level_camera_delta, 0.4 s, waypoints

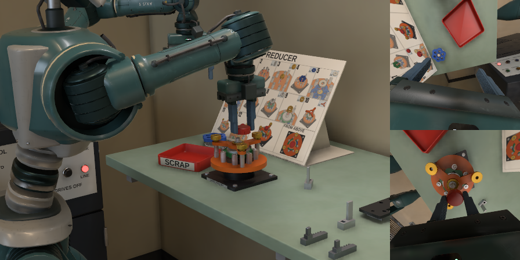R 102 414 1546, 1 100 1, 88 -2 47, 37. L -28 331 1807, 0 100 0, -99 0 -11, 110. Base. Camera 554, -1 26 97, 100 4 0

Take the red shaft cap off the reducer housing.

R553499416500567501490 L500500500 B500500500
